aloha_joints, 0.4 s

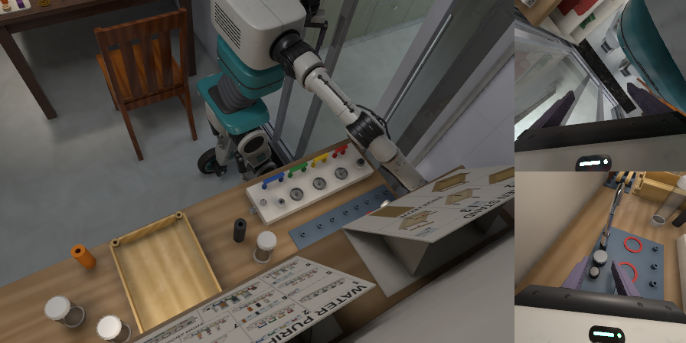R joints 17 92 -66 53 -93 83 -46, 25 -789 55, -71 -14 -69, -20 98 1, 56. L joints 145 -2 -112 118 -41 53 -31, 241 -39 228, 1 0 -100, -84 54 -1, 128. Torso joints 383. Base. Camera -584 -884 1164, 34 40 -85, 84 -53 9
[2.529, -0.040, -1.954, 2.065, -0.719, 0.919, -0.533, 1.00, 0.298, 1.603, -1.159, 0.931, -1.630, 1.441, -0.807, 0.43, 0.383, 0.000, 0.000, 0.000]

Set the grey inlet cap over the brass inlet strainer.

[2.529, -0.041, -1.954, 2.064, -0.718, 0.920, -0.533, 1.00, 0.285, 1.598, -1.174, 0.922, -1.617, 1.412, -0.808, 0.43, 0.383, 0.000, 0.000, 0.000]
